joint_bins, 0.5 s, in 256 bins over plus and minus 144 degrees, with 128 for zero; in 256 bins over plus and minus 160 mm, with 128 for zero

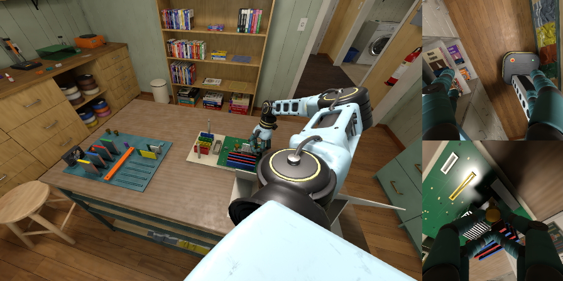R joints 74 105 -110 74 -63 64 -20, 225 -641 74, 2 20 -98, -93 37 5, 19, tips 19 -17 130, 19 18 131, -19 6 127, -19 -5 127. L joints 99 104 -96 139 -90 93 -55, 299 356 231, 0 0 -100, 0 -100 0, 112, tips 19 66 131, 19 -66 131, -19 -66 131, -19 66 131. Torso joints 755. Base. Head -55 44. Camera 98 -69 659, 41 -59 -70, -82 -57 0

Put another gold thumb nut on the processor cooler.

121 133 131 136 127 113 185 9 128 128 128 128 128 128 128 128 128 128 128 128 128 128 128 128 128 128 128 255 128 128 128 128 128 128 128 128 128 128 128 128 128 128 128 128 128 128
